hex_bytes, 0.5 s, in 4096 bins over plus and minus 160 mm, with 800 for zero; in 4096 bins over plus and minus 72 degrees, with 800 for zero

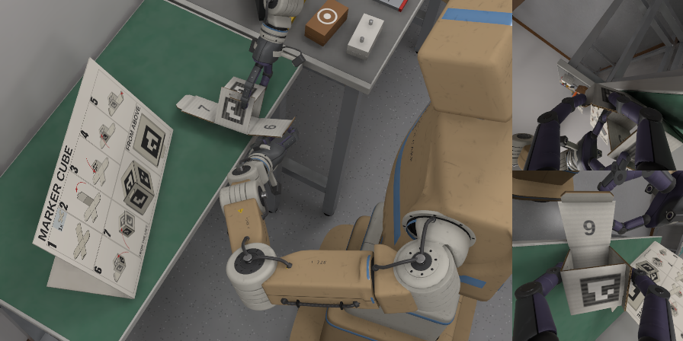R -9 1449 938, -29 77 -57, -35 -64 -68, 82, tips 0 -55 146, 0 44 146. L 56 1481 860, 32 51 80, -85 52 1, 33, tips 0 25 146, 0 -25 147. Base. Camera 2398, 0 89 46, 100 0 0

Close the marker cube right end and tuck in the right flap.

80080080080080080076A8008008008008008006B581C8007D9768502BE8800800800800800800800800800
